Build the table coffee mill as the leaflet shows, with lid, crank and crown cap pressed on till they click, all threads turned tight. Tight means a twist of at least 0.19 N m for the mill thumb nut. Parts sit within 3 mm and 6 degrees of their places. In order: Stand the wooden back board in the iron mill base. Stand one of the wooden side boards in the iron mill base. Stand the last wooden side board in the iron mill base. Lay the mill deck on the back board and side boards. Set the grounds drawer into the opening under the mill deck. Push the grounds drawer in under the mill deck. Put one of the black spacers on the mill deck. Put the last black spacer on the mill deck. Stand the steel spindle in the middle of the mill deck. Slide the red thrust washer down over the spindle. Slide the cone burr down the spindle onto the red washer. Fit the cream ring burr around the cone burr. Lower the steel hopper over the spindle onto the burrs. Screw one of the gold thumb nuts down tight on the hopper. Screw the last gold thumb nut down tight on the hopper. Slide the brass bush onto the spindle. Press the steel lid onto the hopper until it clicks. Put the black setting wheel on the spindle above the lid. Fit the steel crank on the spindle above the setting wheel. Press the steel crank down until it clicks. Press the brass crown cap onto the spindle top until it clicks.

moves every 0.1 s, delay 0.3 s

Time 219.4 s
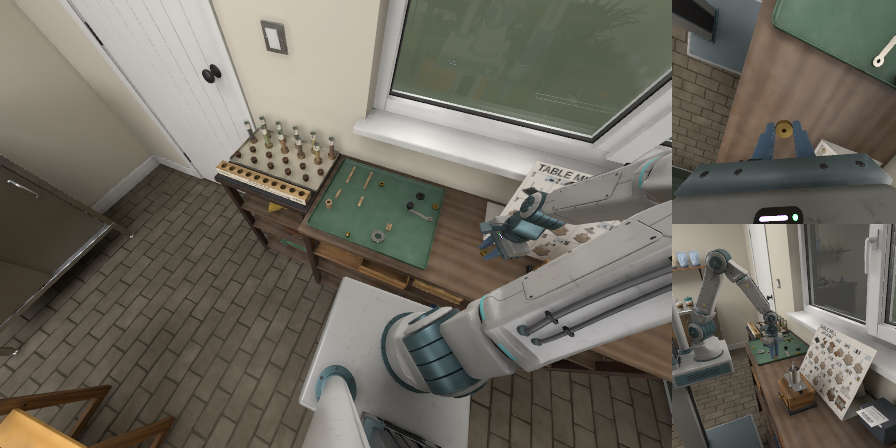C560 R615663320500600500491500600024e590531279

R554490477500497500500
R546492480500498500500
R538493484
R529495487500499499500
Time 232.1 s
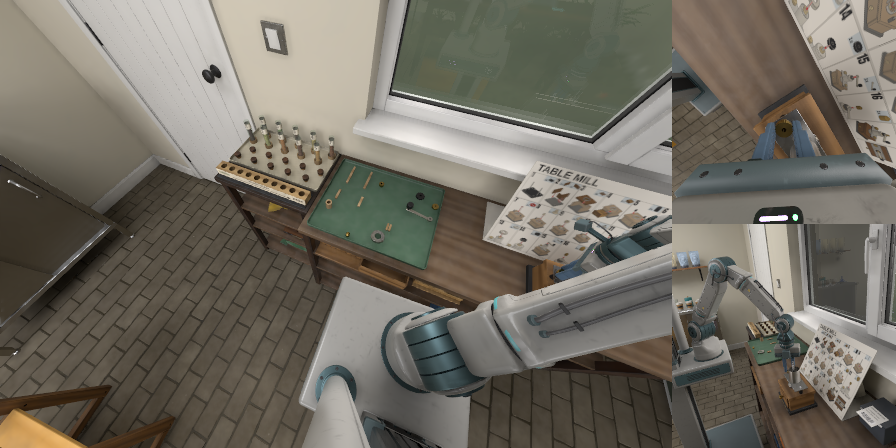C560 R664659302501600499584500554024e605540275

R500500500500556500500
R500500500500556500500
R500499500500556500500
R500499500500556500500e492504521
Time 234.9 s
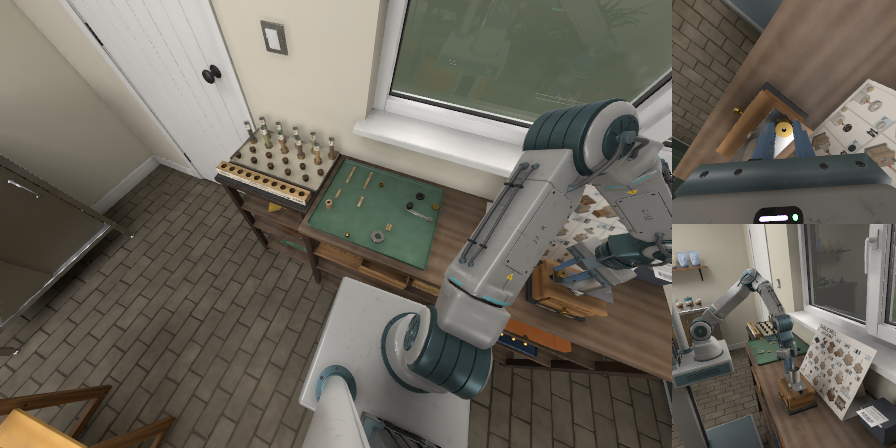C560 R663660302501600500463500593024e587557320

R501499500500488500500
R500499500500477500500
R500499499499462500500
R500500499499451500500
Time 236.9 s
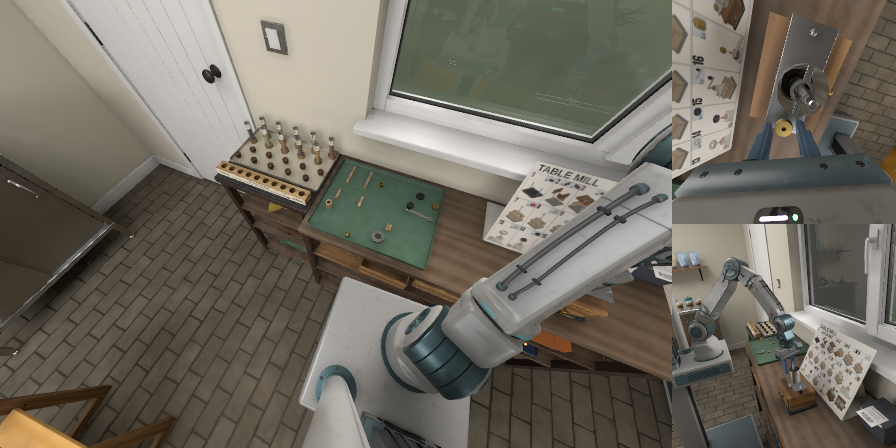C560 R664659302500600500507500400033e598542293

R500500500500444500500
R499500500500444500500
R499500500500444500500
R499500500500444501500
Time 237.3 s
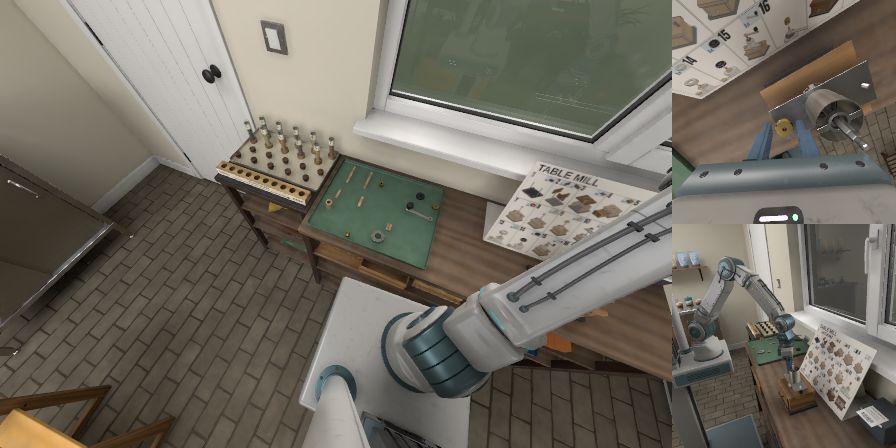C560 R664659302500600500575500434033e601541286

R499500500500444501500
R499500500500444500500
R499500500501444500500
R499500500501444500500e505501485
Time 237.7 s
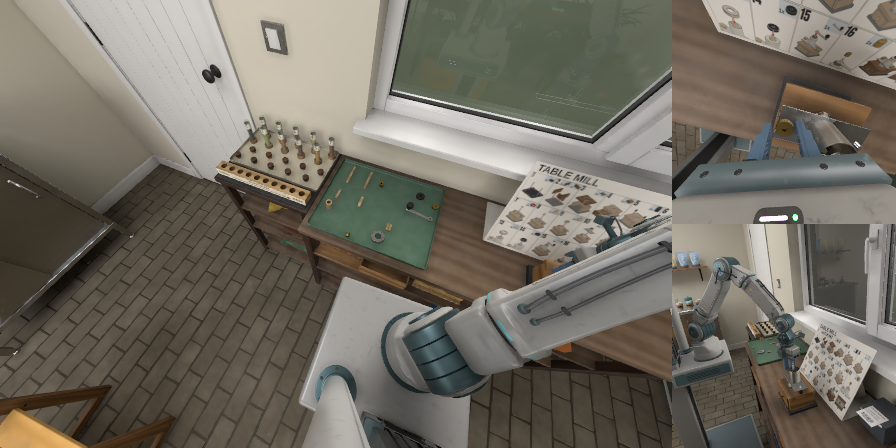C560 R664659302500600499600500507033e603540279

R500500499500444500500
R500500500500444500500
R499500500500444501500
R500500499500448501500
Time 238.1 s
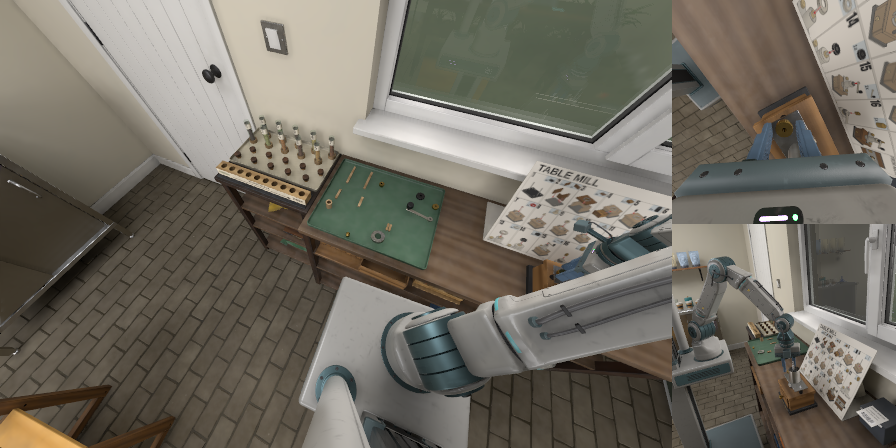C560 R664659302500600500566500575033e606540272

R500500499500466500500
R500501500501486500500
hold
R500501500500500500500
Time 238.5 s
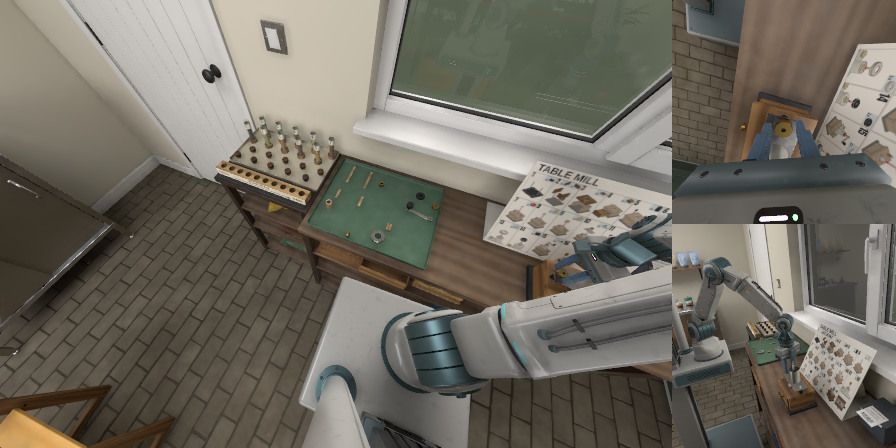C560 R663659302500600499495501600033e609541266

hold
hold
hold
R500500500500500500467
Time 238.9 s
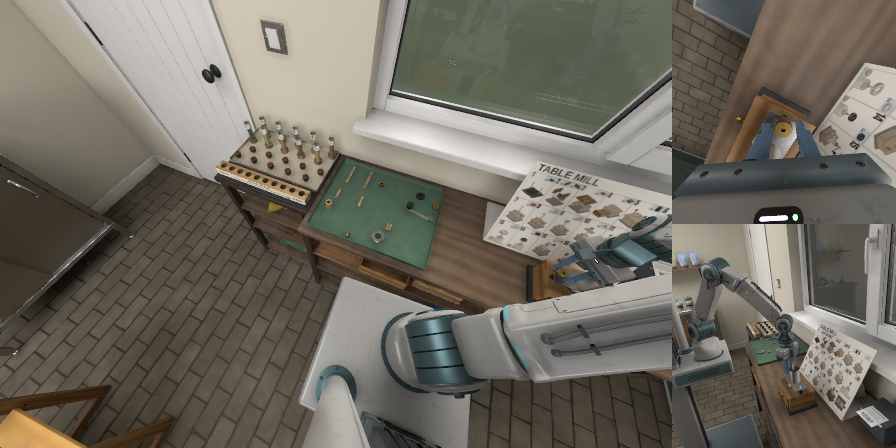C560 R663659302500600500483500599033e609541264

hold
hold
hold
R500500501500506500500
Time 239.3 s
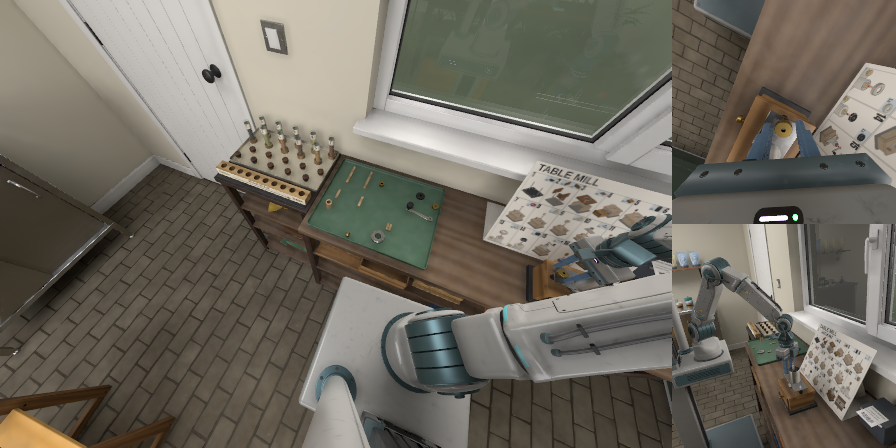C560 R663659302500600500483501598026e609541265

R500500501500517500500
R501500501500531500500
R501500501500544500500
R501500501500552499500
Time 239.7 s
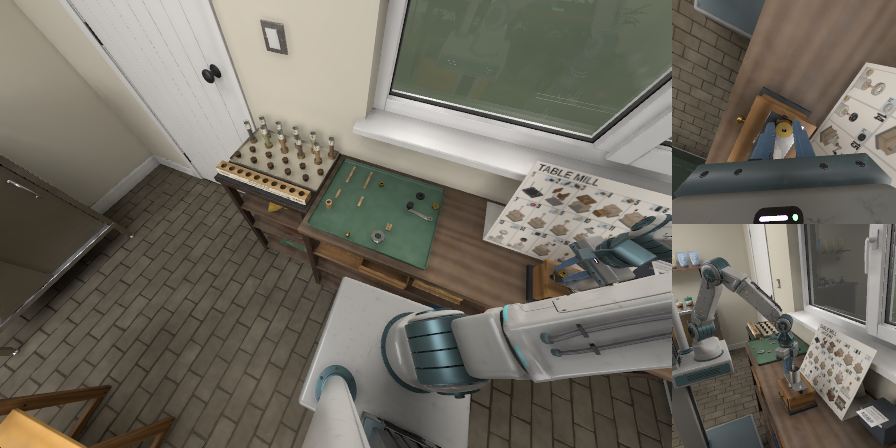C560 R663659302500600499485501599024e609541265

R501500500500556499500
R501500500500557499500
R501499500500556500500
R501499500500556500500
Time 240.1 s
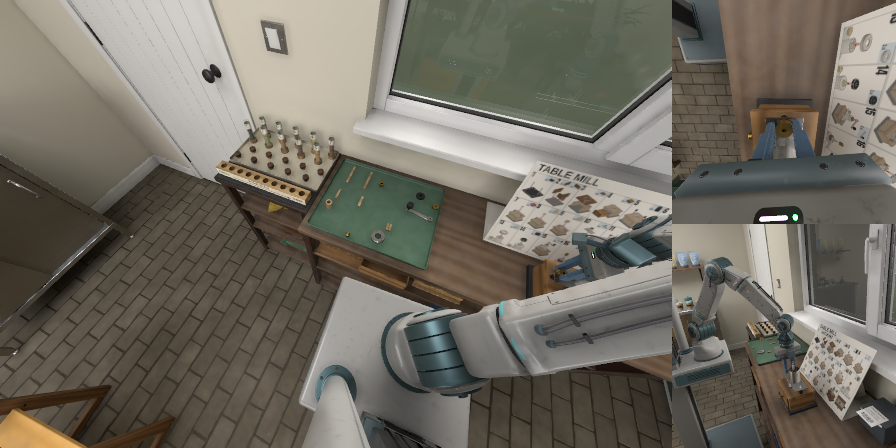C560 R664659302500600500530500595024e607540269

R501499500499556500500
R501499500499556500500
R501499499499556500500
R500499499500556500500
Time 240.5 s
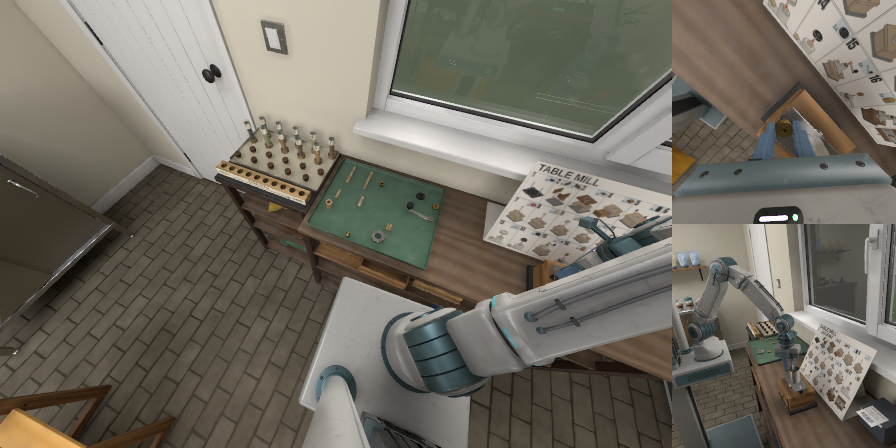C560 R664659302500600500593500537024e604540276

R500499499500556500500
R500499499500556500500
R500499499500556500500
R500499499500557500500e492504521
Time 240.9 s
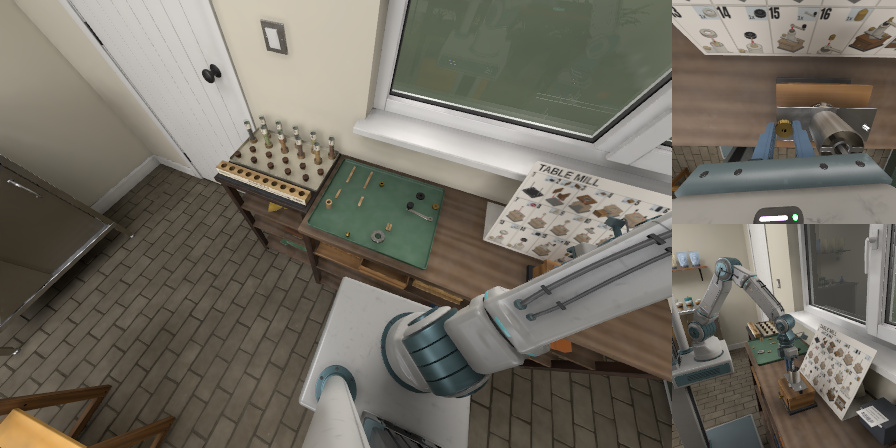C560 R664659302500600500592500461024e602540283

R499499499499557500500
R499499499499556500500
R499499499500556501500
R499499499500556501500
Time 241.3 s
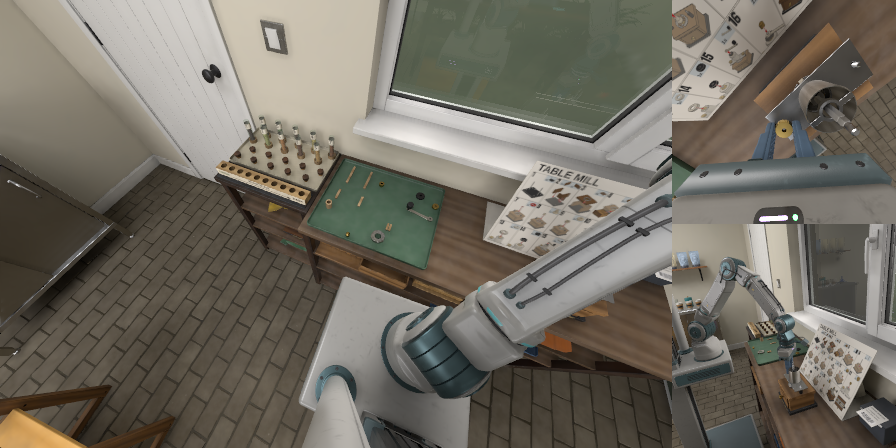C560 R664659302500600500547500412024e599541290

R499499499500556500500
R499499499500556500500
R499499499500556500500
R499499500500556500500
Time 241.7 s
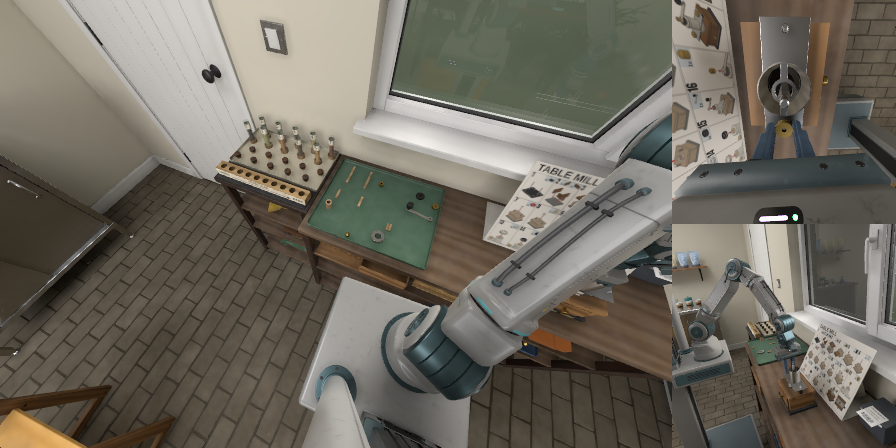C560 R664660302500600500461500408024e596544298

R499499500500556500500
R499499500500556500500
R499499500500556501500
R499499500500556501500e492514522
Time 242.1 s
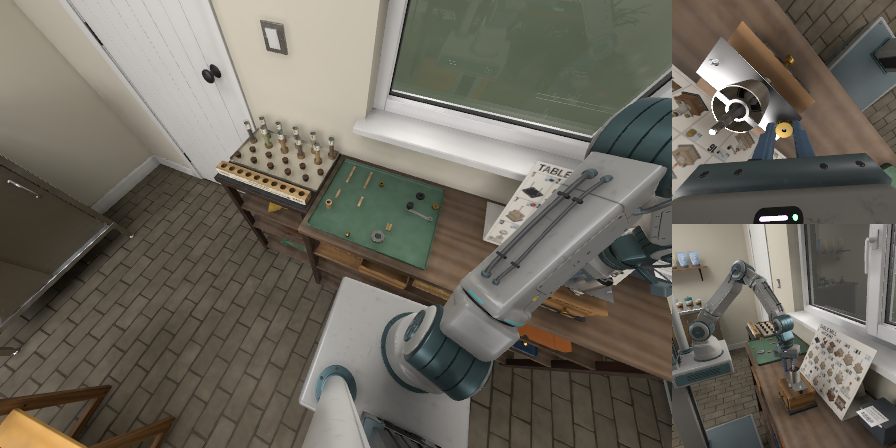C560 R664660301500600500407500462024e593547305

R499499501500556500500
R500499501500556500500
R500498501500556500500
R500498501500544500500
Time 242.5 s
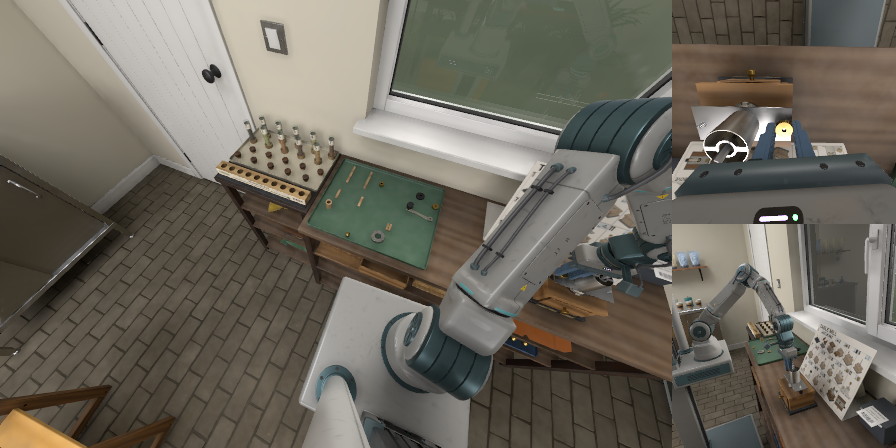C560 R663660301500600500408500539024e590552313

R500498501500524500500
hold
hold
R501498500
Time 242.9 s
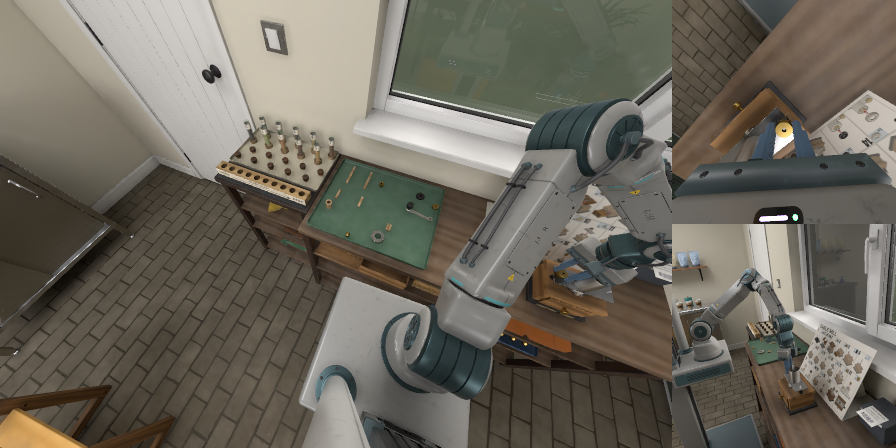C560 R663660302500600500457500590024e587557320

R501498500500499500510
R501498500500499499509
R500499500
hold
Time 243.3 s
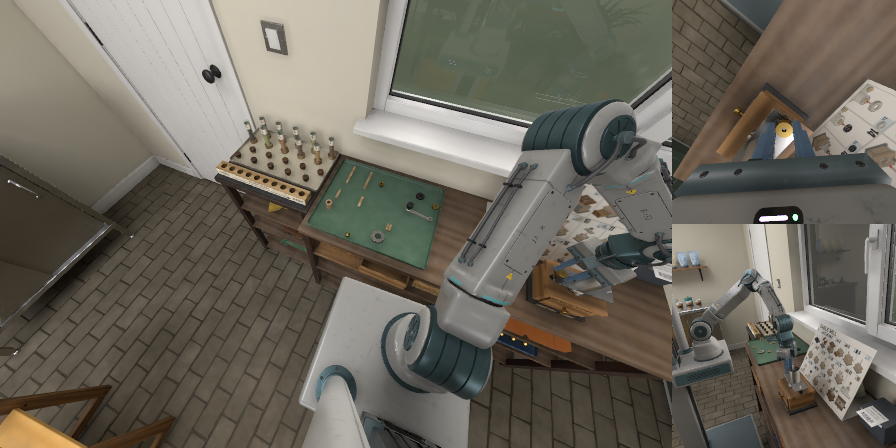C560 R663660302500600500464500593024e588558320

R500500500500498500500
R500499500500489500500
R500499499500476500500
R500499499500461500500
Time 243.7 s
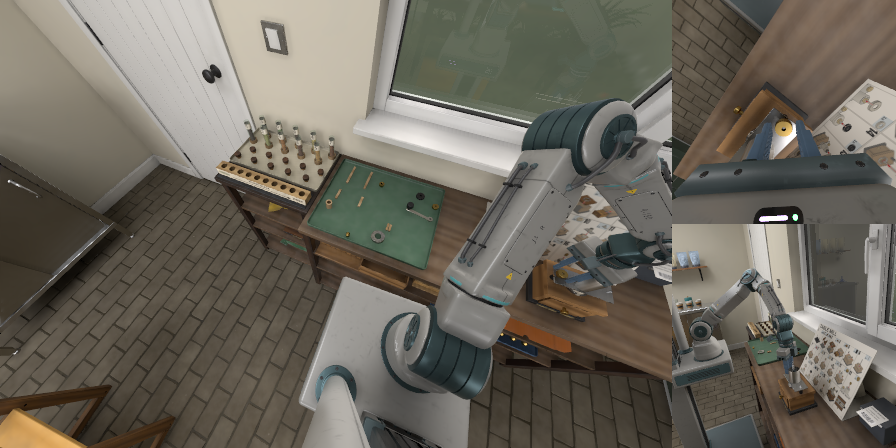C560 R663660302501600500463501593033e587558320

R500500499500450500500
R501500499500444500500
R500500499499443500500e506489484
R500500500500443500500
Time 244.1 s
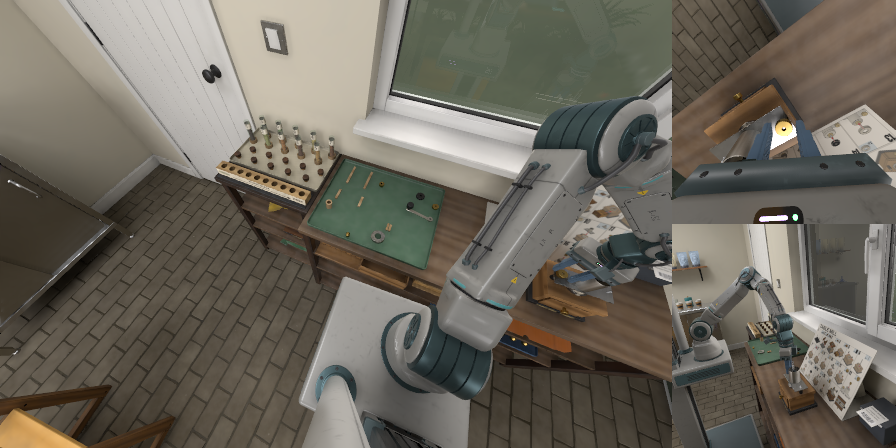C560 R663659302501600500430500572033e588555317

R500500501500443500500
R501499500500443500500
R501499500500442500500
R500500500500442500500
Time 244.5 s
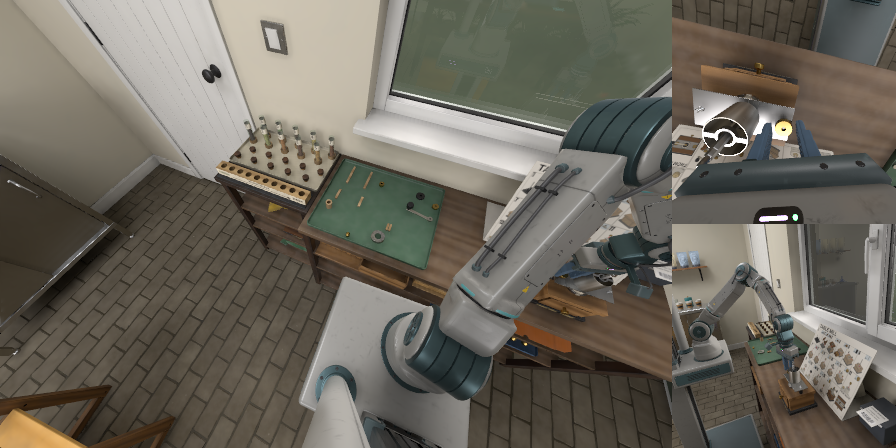C560 R663659301500600500400500501033e591550310

R501500500500443500500
R500500500500443500500
R500500501500443500500
R500500500500443500500
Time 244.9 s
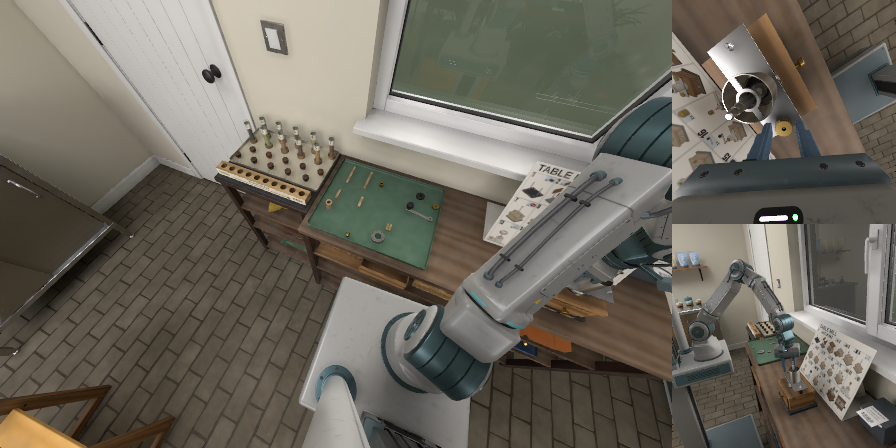C560 R664659302500600500430500428033e594545302

R501500501500443500500
R500500501500443500500
R500500501500446500500
R500502500500465500500
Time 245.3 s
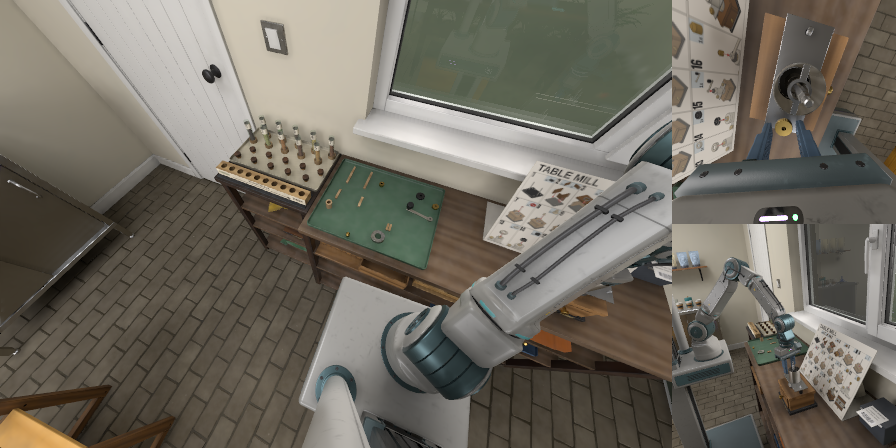C560 R664659302500600500503500400033e597542294

R500505500500486500500
R500505500
R499503500500500500500
hold
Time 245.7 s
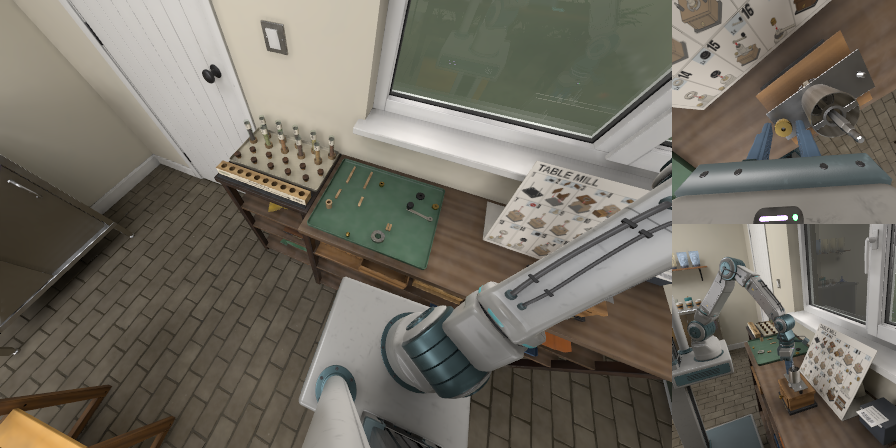C560 R664660302500600500559500420033e600541288

hold
hold
R500499500500500500467
hold
hold
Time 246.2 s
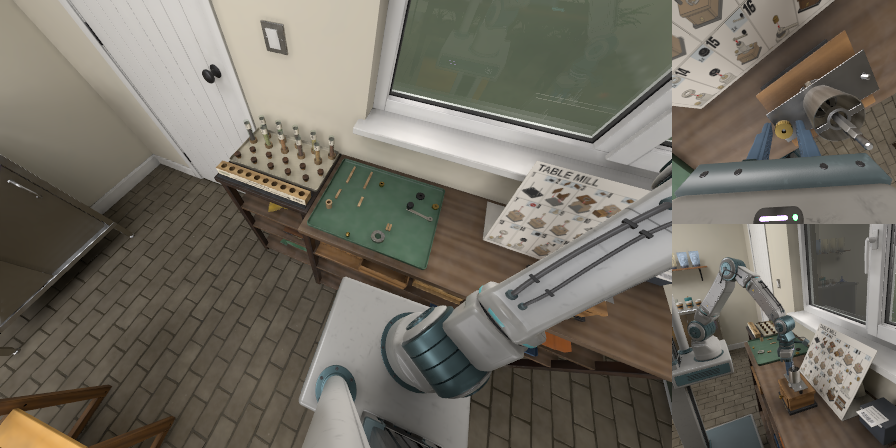C560 R664661302500600500560500420033e600542288

hold
R500500500500506500500
R501499500500516500500
R501499500500530500500
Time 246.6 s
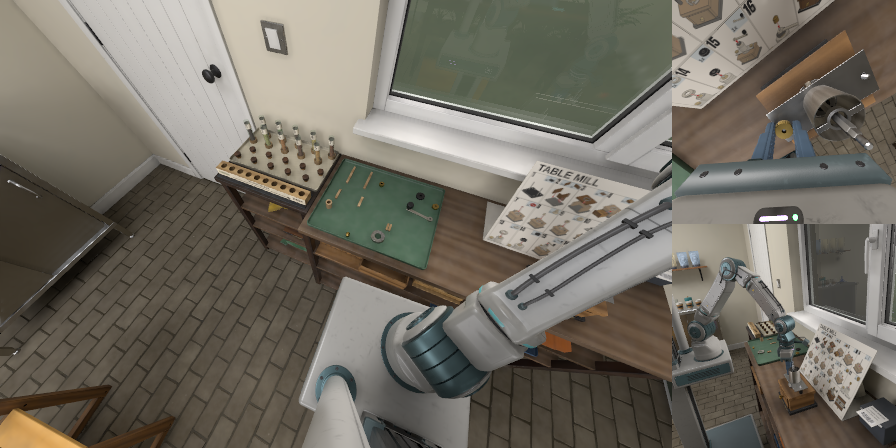C560 R664661302500600500560500420024e600542288

R501499499500543500500
R501499499500551500500e492505519
R500499499500554500500
R500499499500555500500
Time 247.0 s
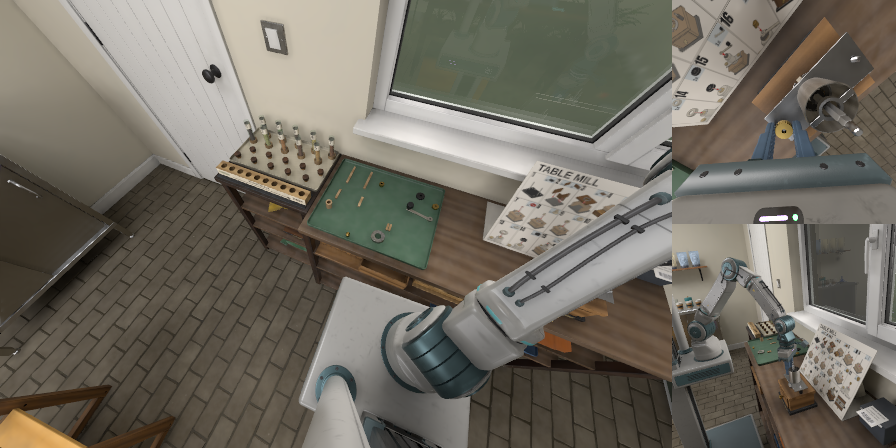C560 R664661302500600500535500406024e600542290

R500499499500555500500
R500499499500555500500
R500499499500555500500
R500499499500554500500
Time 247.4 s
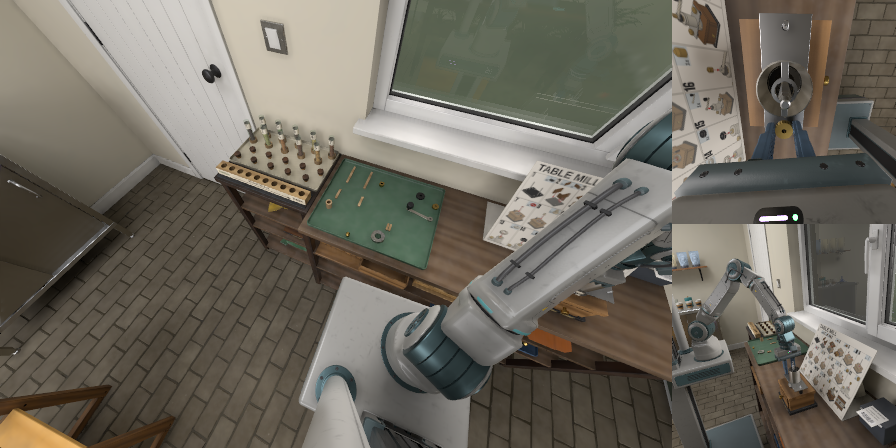C560 R664661302500600500461500408024e597544297

R500499499500554500500
R500499499499543500500
R500499499499523500500
hold
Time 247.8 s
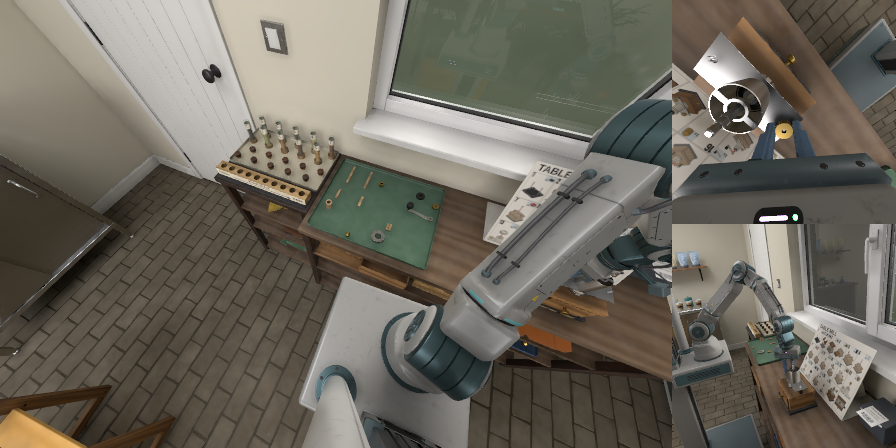C560 R664661302500600501408500460024e594547304

hold
R500499500500500500510
R500499500500500500508
hold
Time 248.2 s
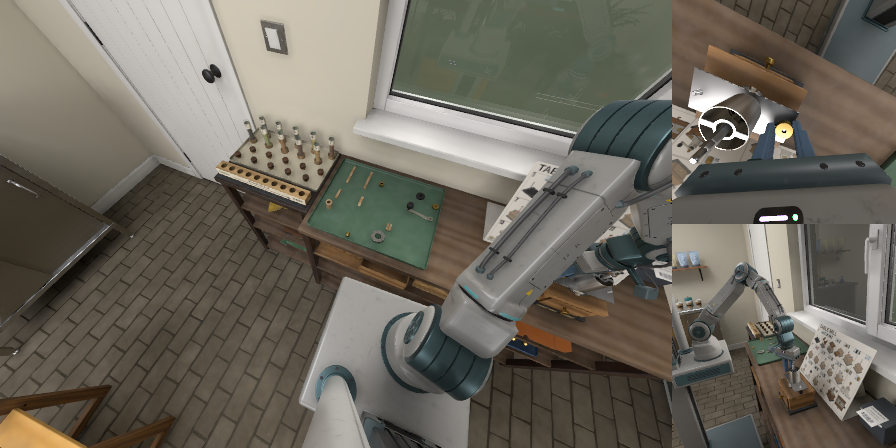C560 R663661302500600500401500489024e592549308

hold
R500500500500498500500
R500500500500489500500
R500500500500478500500
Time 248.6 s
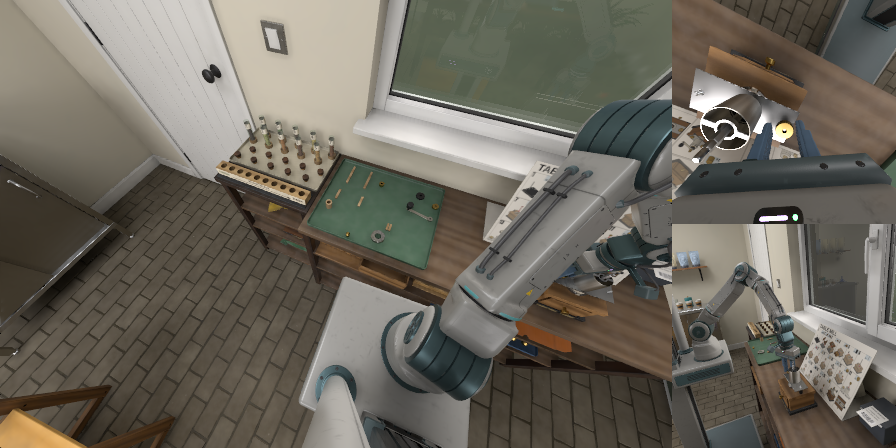C560 R664661302500600500401500489032e592549308

R500500500500463500500
R500500499500452500500
R501500500500447500500
R500500500500446500500
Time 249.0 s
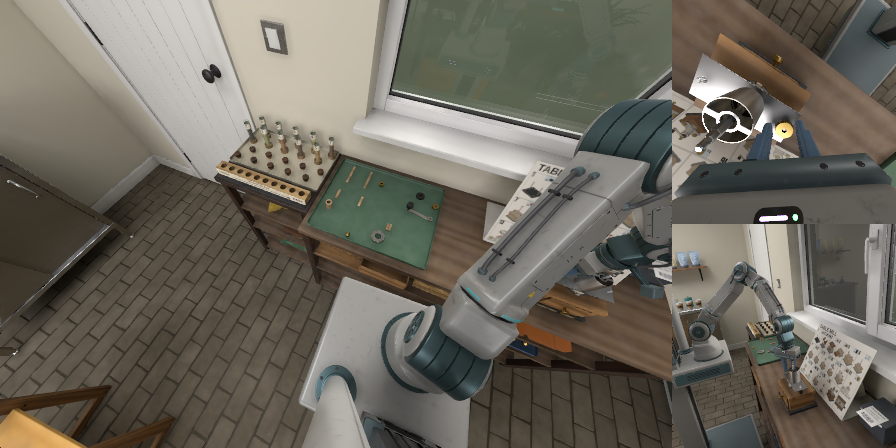C560 R664661302500600500403500474032e593548307

R500500501500446500500
R500499500500445500500
R501500501500445500500
R501500501500446500500
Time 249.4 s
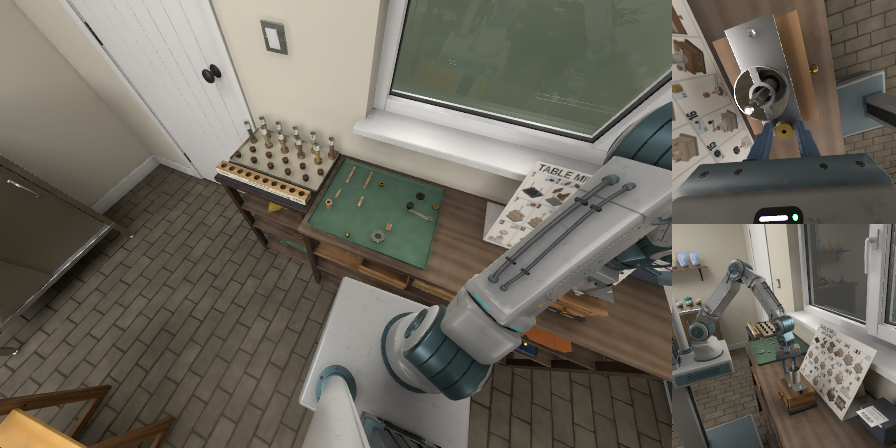C560 R664661302500600500451500413032e596545300

R500500501500446500500e505496486
R499499501500449500500
R499499501500466500500
R500500500
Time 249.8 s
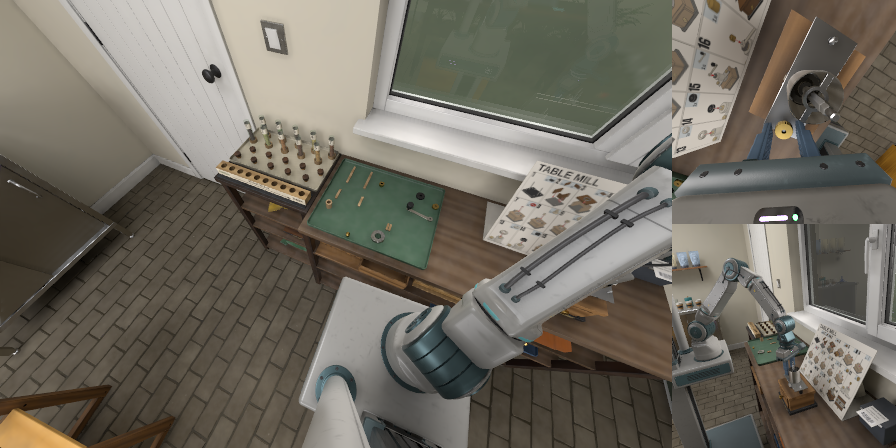C560 R664661302500600500524500403032e599543292

hold
hold
hold
R500500500500500500467
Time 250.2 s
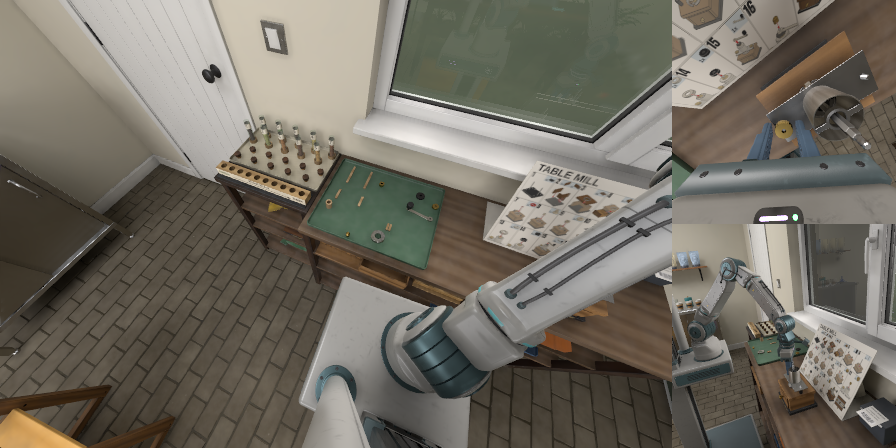C560 R664660302500600500560500420032e600542289

hold
hold
hold
R500500500500506500500
R500500499500516500500
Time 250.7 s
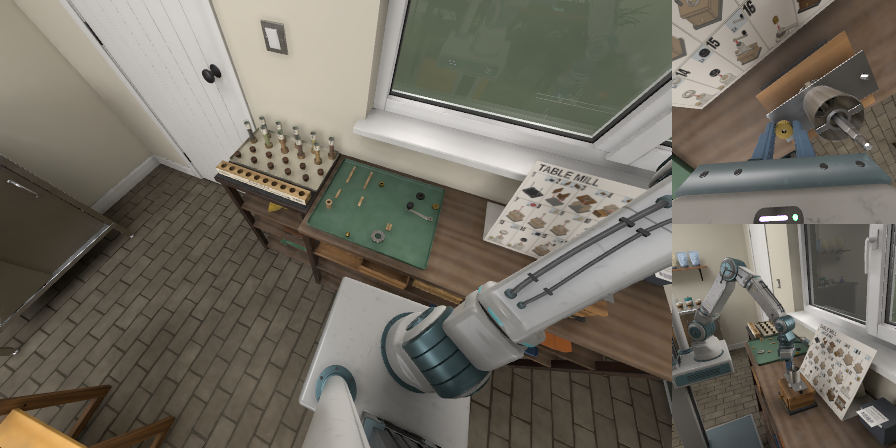C560 R664661302500600500560500420024e600542289

R500500499501530500500
R500500499500543500500
R500500499500551500500
R500500499500554500500
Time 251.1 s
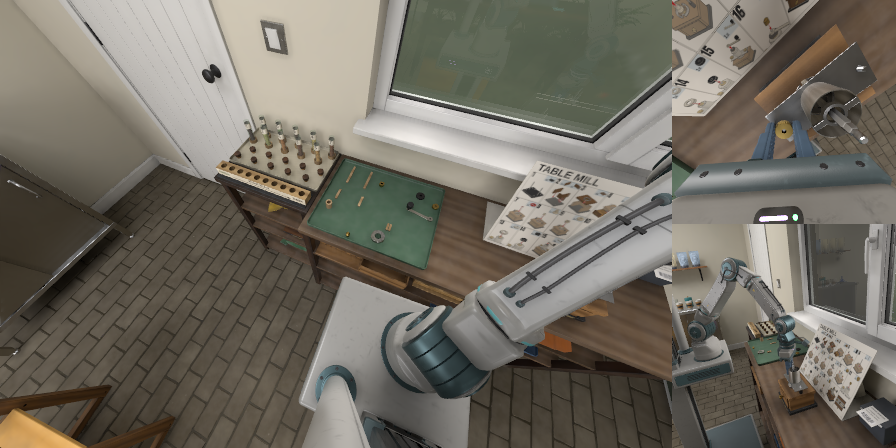C560 R664661302500600500548500412024e600542290

R500500499500554500500
R499500499500555500500
R499500499500555500500
R499500499500554500500
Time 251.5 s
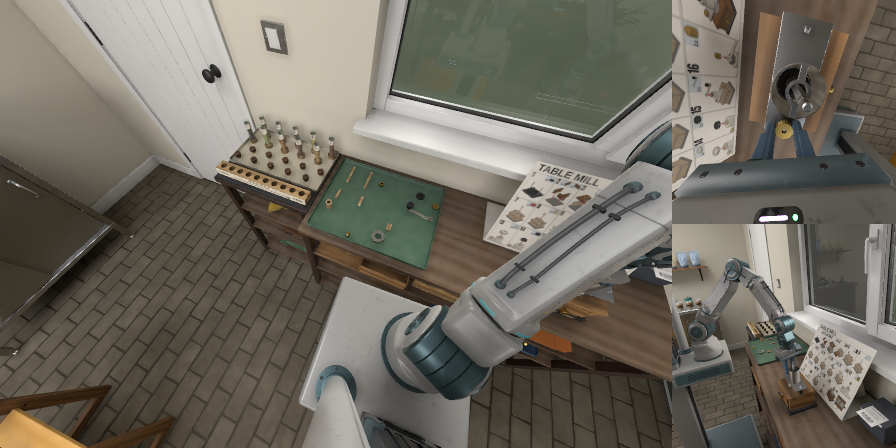C560 R664661302500600500479500402024e598543295

R499500499500554500500
R499500500500554500500e492511522
R499500500500543500500
R500499500500523500500
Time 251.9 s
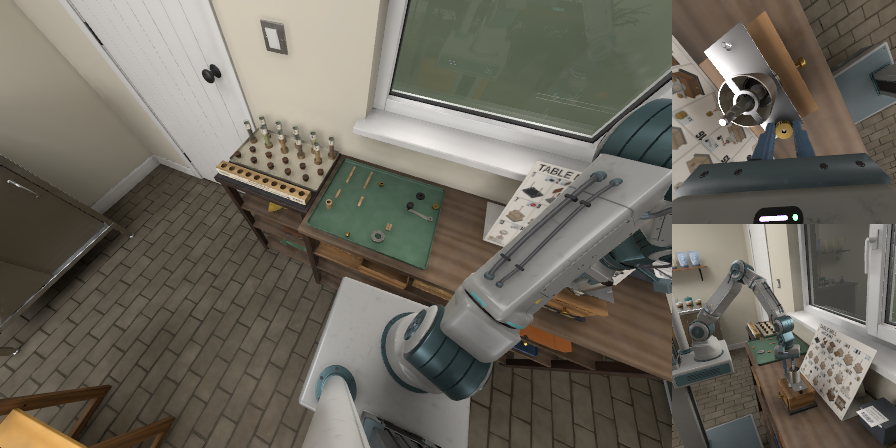C560 R664661302500600500423500436024e595546302

hold
hold
hold
hold
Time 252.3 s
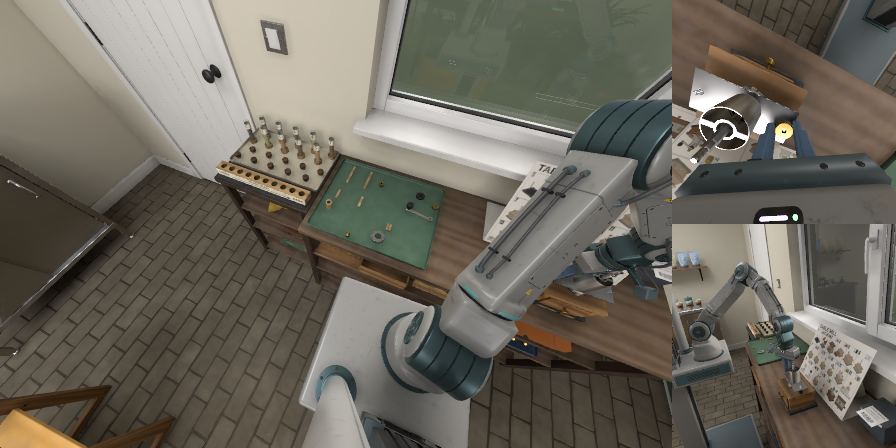C560 R663661301501600500401501489024e592549309

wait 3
R500499500500500500510
R500499500500500500508
R500499500
hold
R500500500500495500500
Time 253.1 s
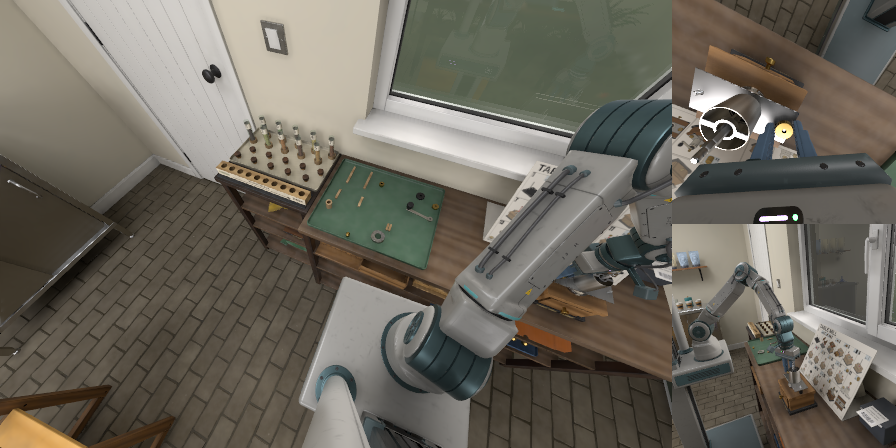C560 R664661301501600500401501488035e592549309

R500500500500484500500
R500500500500470500500
R500500500500457500500
R500500499500449500500
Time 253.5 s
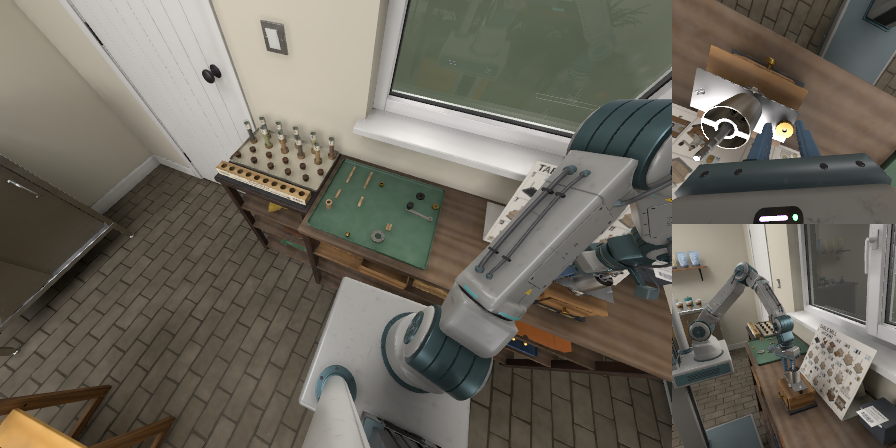C560 R664661302501600500401501488032e592549308

R501500500500446500500
R501500500500446500500
R501500501500446500500
R500500501500445500500
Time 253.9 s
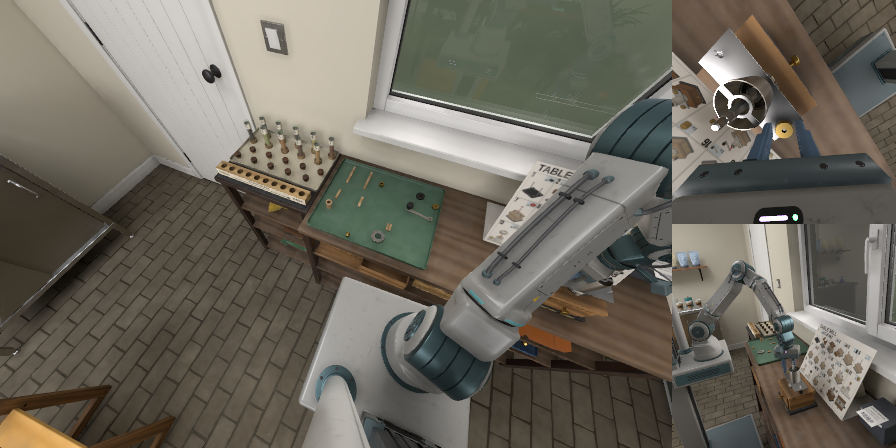C560 R664661302500600500422500437032e594546303

R500499501500445499500
R500499500500446499500
R499500500500446500500
R500500501500457500500
